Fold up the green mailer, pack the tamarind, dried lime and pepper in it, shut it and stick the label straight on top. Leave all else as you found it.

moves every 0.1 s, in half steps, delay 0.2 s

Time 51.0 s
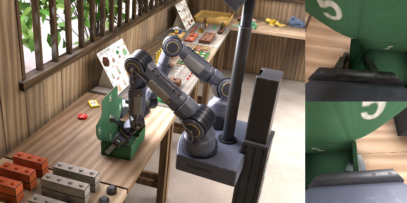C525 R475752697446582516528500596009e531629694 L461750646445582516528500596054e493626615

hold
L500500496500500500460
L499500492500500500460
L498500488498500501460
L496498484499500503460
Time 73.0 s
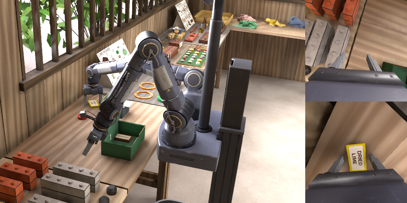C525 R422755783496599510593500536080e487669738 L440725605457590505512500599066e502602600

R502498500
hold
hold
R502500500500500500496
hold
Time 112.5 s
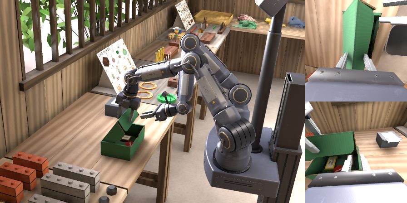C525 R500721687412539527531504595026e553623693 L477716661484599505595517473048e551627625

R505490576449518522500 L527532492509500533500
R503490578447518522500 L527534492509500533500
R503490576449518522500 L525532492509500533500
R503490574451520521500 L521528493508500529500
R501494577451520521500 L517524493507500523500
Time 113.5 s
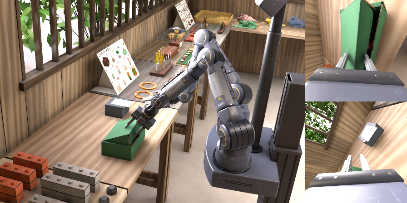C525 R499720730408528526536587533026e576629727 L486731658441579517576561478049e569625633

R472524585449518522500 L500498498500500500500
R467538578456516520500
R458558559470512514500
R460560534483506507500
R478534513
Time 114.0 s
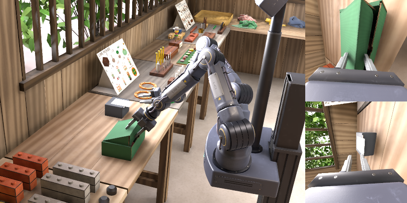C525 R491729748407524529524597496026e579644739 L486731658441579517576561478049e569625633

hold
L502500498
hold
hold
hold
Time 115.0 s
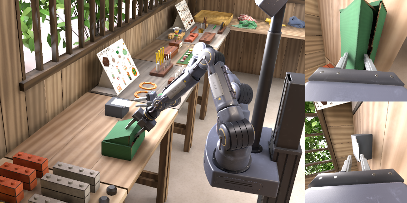C525 R488733750408524529523597493026e577649740 L486731658441579517576561478049e569625633

hold
hold
hold
hold
L500498498500500500497
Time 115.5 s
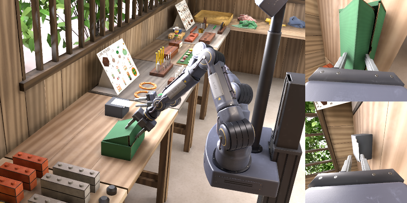C525 R488733750408524529523597493026e577649740 L486731658441579517576561478055e569625633

hold
L500498498500500500508
hold
hold
R494500501 L504500497499500490500
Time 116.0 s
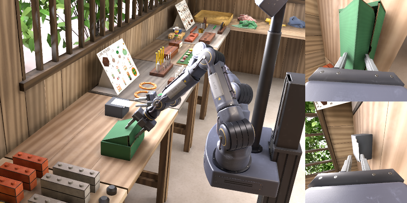C525 R488733750408524529523597493026e577649740 L486731658441579516576561478054e569625633

R480502505500502500500 L509502495492500471500
R469506507 L513504492487498451500e454496476
R467506507 L513508492484498446500
R469506509 L513510494486500447500
R475504508 L511512494488500457500
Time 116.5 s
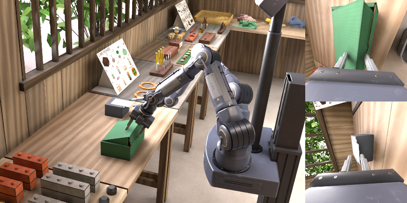C525 R481735752408524530523597492026e574652739 L488732657470595508592531474054e561624629

R482502505 L509516495492500471500
L509524495495500480500
L507528495498500488500
L506526497
R502498498 L504518497
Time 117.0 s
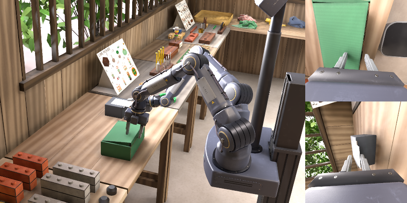C525 R478736753408525530523597492026e572654739 L489736657490599503596511473054e551629627

L504510497
L504494497
L504472497
L502464498
L500476498
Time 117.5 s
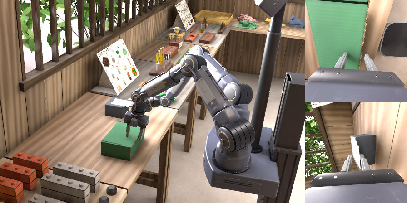C525 R478736753408525530523597492026e572654739 L489736657490599503596510473054e551629627

hold
hold
hold
R502498498500500500474 L502498498500500500460
L502498498500500500460
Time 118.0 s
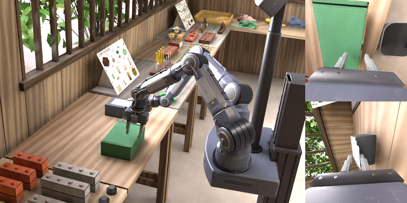C525 R478736753408525530523597492026e572654739 L489733657490599503596510473054e551628626

L502498498500500500460
hold
L502498498500500500460
L502498498500500500471
hold
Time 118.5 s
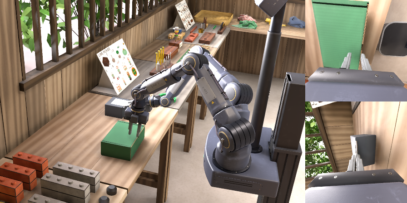C525 R478736753408525530523597492000e572654739 L489733657491600503596510473015e551628626

hold
hold
hold
R502490498 L481492497501500504500e499506504
R502478498 L443478494504500512500e486510498
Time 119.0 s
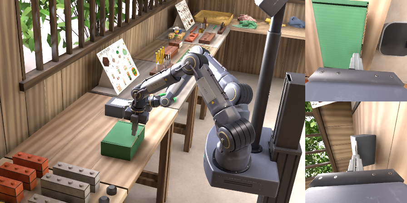C525 R478736753408525530523597492000e572654739 L489733656491600502596510473000e551628626

R502462498 L409466487505500518500e472510488
R502446498 L400464478505500518500e463512481
R501430490 L402470466504502516500e456514476
R503422475 L412482448e449516469
R507432450 L432490445503500504500e455514470
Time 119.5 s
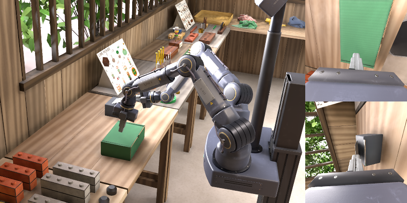C525 R478726753408525530523597492000e575645737 L468726653479598505594522473000e544630623

R511464422 L467496466e475510483
R512490399 Le493504495
R513500393500498502500
R515500395
R515502397 L502500498
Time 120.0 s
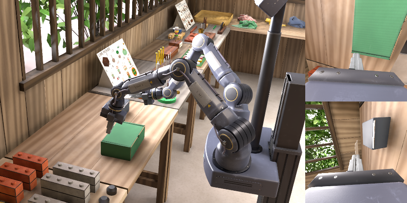C525 R481717730407524529523597492000e572635730 L459725646477597507593524473000e539632619

R517502393502498500500
R519500394
R521500394500498500500
R522500398
R523500394500498500500
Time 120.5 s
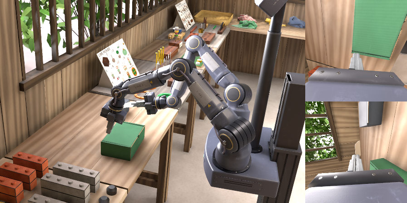C525 R485718706407524528523597493000e562637723 L459726646477597506593524473000e539632619

R524500398
R523504394
R517508396500498500500
R507514396
R491524398
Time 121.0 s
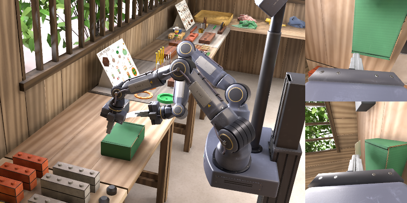C525 R491719679407524527523597493000e548643711 L459726646477597506593524473000e539632619

R484534419
R486536458
R493534491
R494534503
R496532503
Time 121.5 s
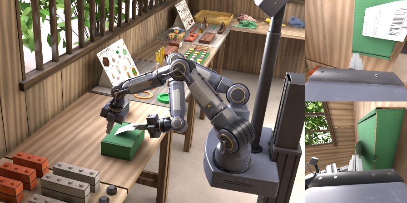C525 R488727663407524527523597493000e537655699 L459726646477597507593524473000e539632619

R496526501
R498518500
hold
hold
R502498500
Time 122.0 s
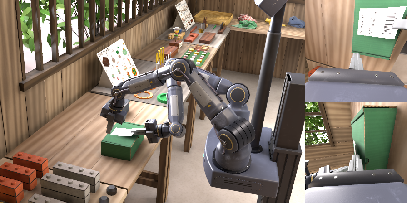C525 R487733663407524527523597493000e536660698 L459726646477597507593524473000e539632619

hold
hold
hold
R502498500
hold
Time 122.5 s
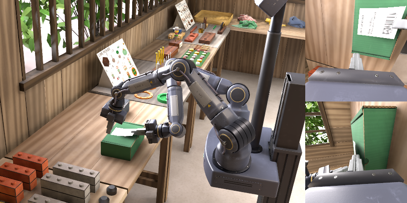C525 R487733663407524527523597493000e536660698 L459726646477597506593524473000e539632619

hold
hold
L510510541
L520522584
L529532605
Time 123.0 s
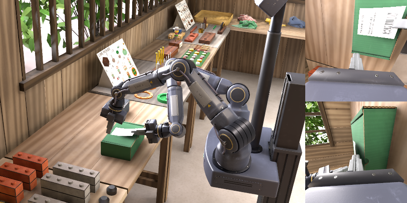C525 R487733663407524527523597493000e536660698 L460727651477597507593524473000e539633620

L528534599
L522532570
L513528536
L506524513
L503520504
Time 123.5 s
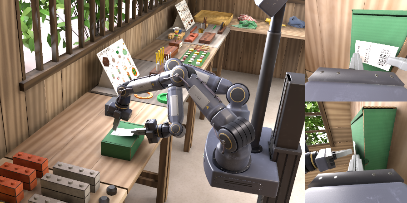C525 R487733664407524527523597493000e536660698 L465735669477597506593524473000e541645630

hold
hold
hold
R502500500500500500514
hold
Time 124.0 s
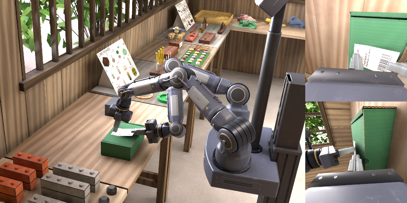C525 R487733664407524527523597493000e536660698 L466737670477597506593524473000e541646631

hold
hold
hold
hold
R510496497
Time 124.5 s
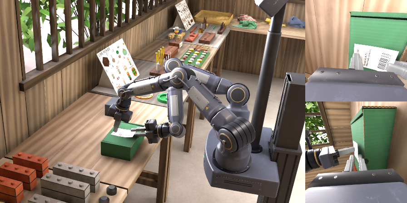C525 R487734664407524527523597493014e536660698 L466737670477597506593524473000e541646631

R519492493
R531490490 L502498498
R537488489 L502488498
R541478504 L519480491e519478503
R541460532500500498500 L554478482
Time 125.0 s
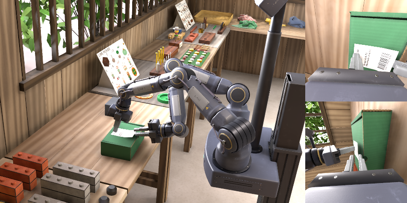C525 R492732662407525527524597493014e536660698 L466736670477597506593524473000e541646631

R537454563499500490500 L562490483
R530466581495500479500 L537508491
R523480590492500471500 L509520495
R519484592491500469500 L500520498
R521484592491500469500 L500512498
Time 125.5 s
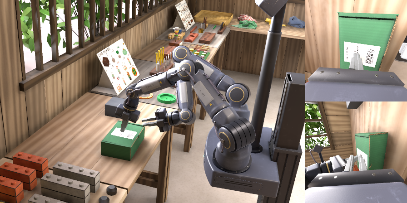C525 R501724678411537525536593490014e550641713 L475736667477597506593524473000e548638632

R523484590491500469500
R523484590491500469500 L502498498
R521484588490500469500 L502486498
R518486570492500475500 L521478493
R511492533496500486500 L554478482
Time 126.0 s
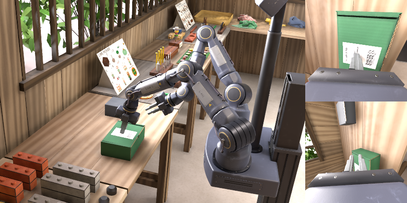C525 R506720703425562522560578483014e581618719 L475736667477597506593524473000e547639632

L562492481
L535508489
L509518495
L502520498
L502512498
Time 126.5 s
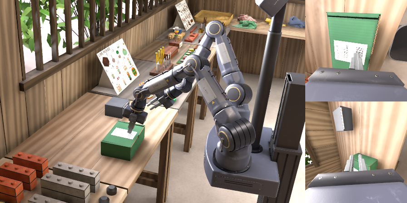C525 R507719707429567521565574482014e586614718 L484736665477597507593524473000e553632631

hold
L502490498
L502468498e512490498
L502460498
hold
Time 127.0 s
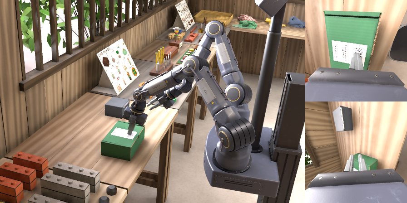C525 R507719707429567521565574482014e585615718 L484735665477597506593524473000e554632631

hold
R500498498 L500500498
L500498498
hold
hold
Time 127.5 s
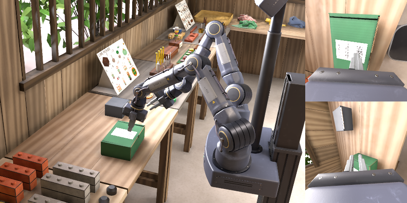C525 R507719707429567521565574482014e586615718 L484732665477597506593524473000e555631631

L501498496
hold
hold
hold
R502498498500500500536 L497458480500500500540
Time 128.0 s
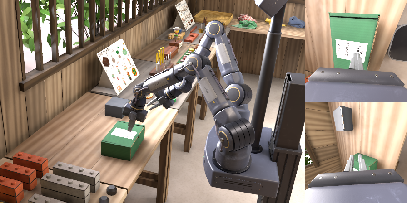C525 R507719707429567521564574482014e586615718 L484732664477597506593524473000e555630631

L492420459500500500540
L488418429500500500540
L489444407500500500540
L489462396500500500540e498454444
L489466393500500500537e498458444
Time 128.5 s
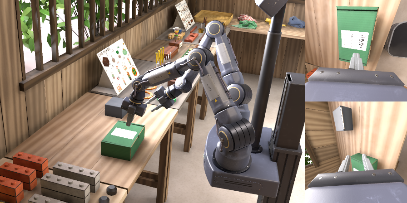C525 R507719707429567520565574482050e586614718 L481718652477597506593524473013e556619620

L489468395
L488470401
L493480434
L498492474
L502498498
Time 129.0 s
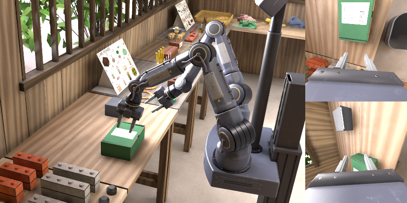C525 R507719707429567521565574482050e586614718 L478711627477597507593524473050e555610606

hold
hold
hold
hold
L502500500
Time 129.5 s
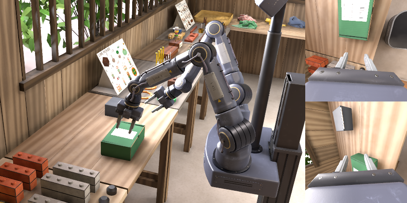C525 R507719707429567521565574482050e586614718 L478710627477597506593524473050e555610605

hold
hold
hold
hold
hold
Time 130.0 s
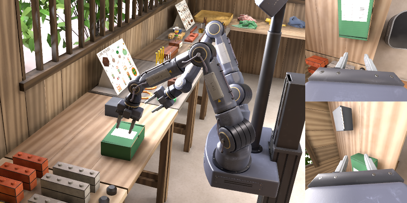C525 R507719707429567521565574482050e586614718 L478711627477597506593524473050e555610606

hold
hold
hold
hold
hold
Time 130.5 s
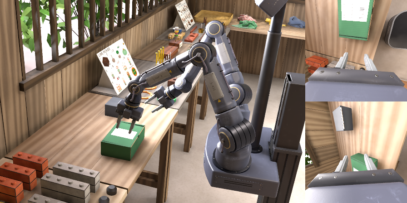C525 R507719707429567521565574482050e586614718 L478711627477597506593524473050e555610606

hold
hold
hold
hold
hold
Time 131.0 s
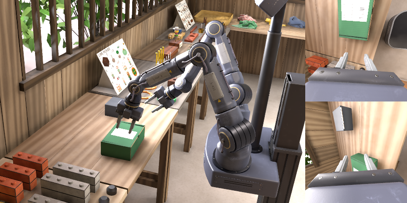C525 R507719707429567521565574482050e586614718 L478711627477597506593524473050e555610606

hold
hold
hold
hold
hold
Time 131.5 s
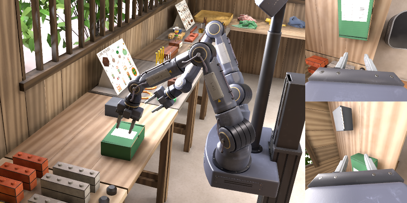C525 R507719707429567521565574482050e586614718 L478711627477597506593524473050e555610606

done
